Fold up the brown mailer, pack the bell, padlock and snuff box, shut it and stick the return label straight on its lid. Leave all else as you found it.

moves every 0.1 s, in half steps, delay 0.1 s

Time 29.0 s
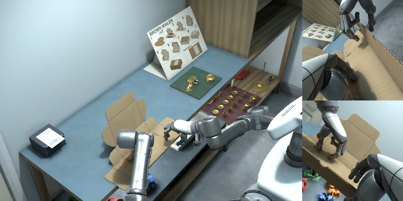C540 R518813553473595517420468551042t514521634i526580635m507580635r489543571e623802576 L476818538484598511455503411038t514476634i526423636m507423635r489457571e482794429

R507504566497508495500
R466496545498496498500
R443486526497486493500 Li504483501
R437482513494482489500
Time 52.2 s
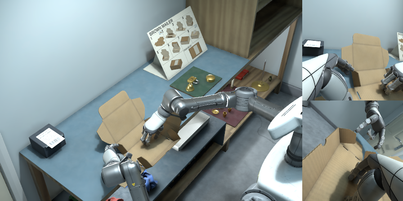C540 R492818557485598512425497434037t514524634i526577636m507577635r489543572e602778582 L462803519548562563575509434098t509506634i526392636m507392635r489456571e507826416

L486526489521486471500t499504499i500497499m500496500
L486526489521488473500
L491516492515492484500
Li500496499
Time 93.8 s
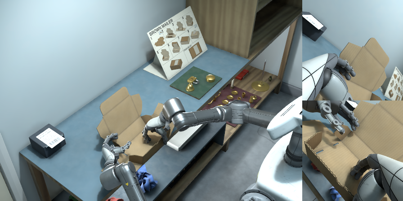C540 R497817554513599494409514539064t512511634i526593635m507591635r489544571e595791573 L459802541557514581582496443059t513487634i525411635m507412635r490457571e506825422

Rt500503500i500497501m500496500r500500497 L523502484
Rr500500497 L528494480
Ri500497500r500501498 L530496479
L528500479
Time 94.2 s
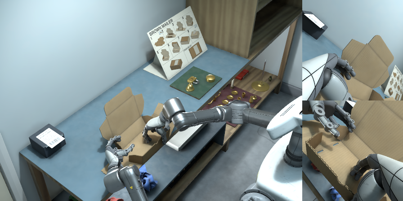C540 R497817554513599494409514539059t513514634i526593635m507587635r489544566e595791573 L464803538556514581583496444060t513487634i525411635m507410635r490457571e510828418

Rt499500500r500500501 L525502482500500498500m499502500
Rr500499502 L523502484
Rr500499503 L523504486
L516510489503502505500m499503500
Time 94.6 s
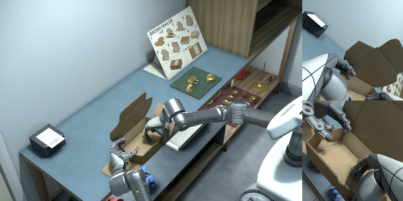C540 R497817554513599493409515539060t513514634i526593635m507587635r489544567e595791573 L469803534556514582583496444060t512487634i525411635m507410635r490457571e514831415

L507516493510504514500
Rr500500501 L501516496510502514500
hold
Rt499497500i500499501m500505500 L500508500502500500500m498501500
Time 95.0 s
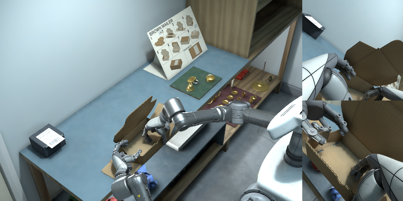C540 R497817554513599493409515539060t513514634i526593635m507587635r489543569e595791572 L470805533556514582582506443058t513486634i525411635m507412635r490457571e515832412

Ri500497501m500504500r500500502
Rt499496500i499498501m500505500 L500506502500500500500
Lt500502500m498500500
Rm500503501 Lt500503500
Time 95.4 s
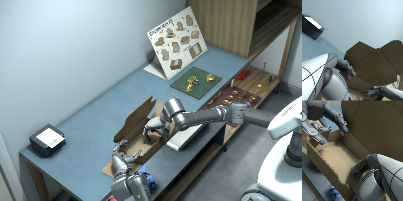C540 R497817554513599493409515539065t512511634i526593635m507591635r489543571e595791572 L470805533556514582582506443057t513485634i525411635m507413635r490457571e515832412

Rt500500499i500497501
R507488497502498500500i500496501 L500508500
R510452492507496509500i500497501m500501501
R510422490511498520500t500502501i500501500m500499500 Lt499503500
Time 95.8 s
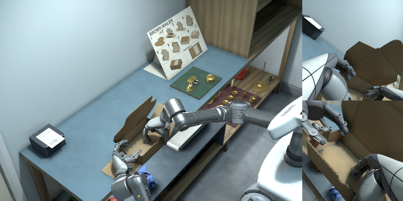C540 R498815553511599495409512539065t512510633i526591636m507593636r489543571e596790573 L470805533556514582582506443057t513486634i525411635m507413635r490457571e514832412

R512420490514504527500t500507500i500500499m500496499r500500499
R507432493513506531500t500503500i500500499m500498499r500500499 Lt499504500m498499499
R503444496513506533500t500502500i500496500m500496500r501500500
R498458500515508531500t500502500i500498500m500498500r500500501 Lm498499500
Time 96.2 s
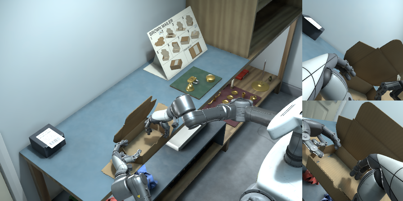C540 R499800552491599504409490541059t513515634i526590635m507590635r489543571e599790575 L470805533556514582582506443058t513486634i525411635m507412635r490457571e515832412

R494472501517508531500t500509500i500496500m500496500r500500499
R489480502517506531500t500501500i500499500m500498500r499500500
R487484506517506531500t500501500i500496500m500496500
R485486505517506531500t500502500i500498500m500498500
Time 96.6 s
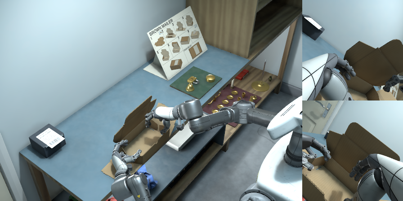C540 R496794553470594517416465542052t513519634i526587635m507586635r489543571e602795574 L470805533556514582582506443059t512487634i525411635m507411635r490457571e514832412

R483486505516506533500t501511499i500495500m500496499r500500498e514526490
R485486505516506533500t500501500i500498500m500498500r501500500
R484486507516508533500t500499500i500496500m500496500
R473486516517508529500t500506499i500496499m500496499r500501500
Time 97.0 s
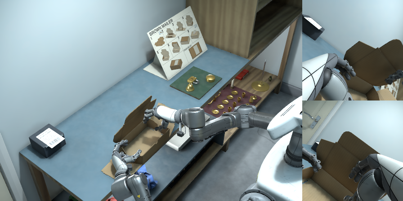C540 R492790555450582529429443540043t514523634i526583635m507583635r489543570e604800572 L470805533556514582582506443059t512487634i525411635m507411635r490457571e514832412

R459482525516508527500t500498500i500499500m500500501r499500500
R449482534511506520500t500498500i500500501m500500501r500500501e479498490 Lm498500501
R446486539506504511500i500500501e476486498 Le505502507
R444492541i500499500e474482499
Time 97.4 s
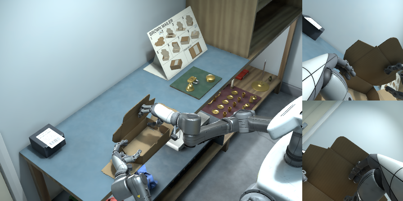C540 R483786561440570539441429538042t514522634i526581636m507580636r489544571e601801569 L470805533556514582582506443061t512487634i525411635m507410636r490457571e515832413

R446502541502500502500m500501500e474486497 L502508500t500502500
R446508541e474486496 Lm498504499
R448514542498500500500 Lt500501500m498502499
R485508514503500507500i500501500 Lt500495500i500502500m499503499r500500499
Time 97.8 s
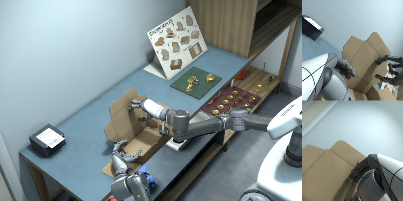C540 R471787570439569540442428537042t514521634i525579635m507579635r490544572e595797569 L470805533556514582582506443062t512488634i525411635m507408636r490457571e515832413

R537500474511500518500i500502500m500503500 Lt501490499i500504500m499506499r500500497
R575496454516500523500t500498500i500503500m500504500e560554494 Lt500490499i500505500
R589498457516500523500t500499501i500501500e570552496 Lt500495500i500503500m498507500r500500497
R593504468513500520500t499496500i500504500m500504500e578546497 Lt499501500i500499500m499503500r500500497
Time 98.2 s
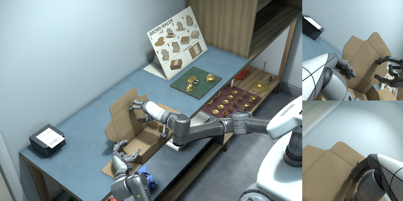C540 R479786565432558545451419531046t514520634i526582635m507583635r490544572e605806567 L470805533556514582582506443049t514479633i525416635m508412635r490457569e515832413

R595510478511502518500t500499500i500501500m501500500e584542496 Lt499504500r500500497
R596514486511502518500t499496500i500504500m500503500e586536497 Lt499505500i500498500m499500500r500499498
R595514488511504516500t500499500i500501500m500499500e590532497 Li500498500m499499500
R595516490509504516500t499496500i500504500m500503500e590528495 Lt499504500r500499501
